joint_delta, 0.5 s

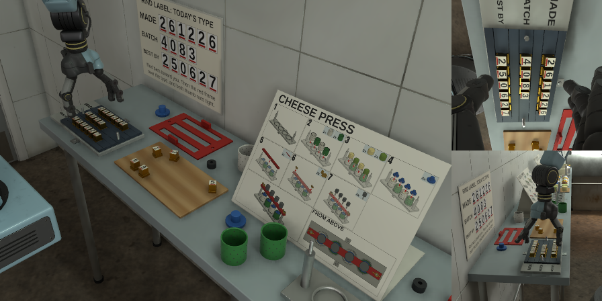R joints -40 37 3 107 -7 34 50, 547 431 88, 5 0 -100, 100 -4 5, 115, tips 0 -67 180, 30 109 170, 0 72 180, -30 86 178. Torso joints 498. Camera -25 -728 735, 59 58 -56, 71 -71 1

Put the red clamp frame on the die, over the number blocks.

R521497500504501499483529t500481497i500500499m500511500r500500500
